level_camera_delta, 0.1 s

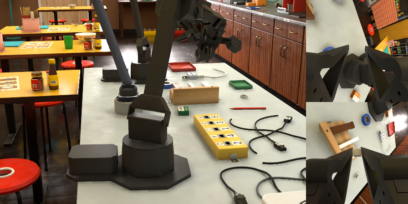R 164 301 1510, -21 74 64, 19 -61 77, 15. L 70 261 1749, -75 57 -33, -66 -68 33, 32. Camera 1270, 0 29 96, 100 1 0

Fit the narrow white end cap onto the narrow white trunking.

R498510518491519512490 L500500500500500500500
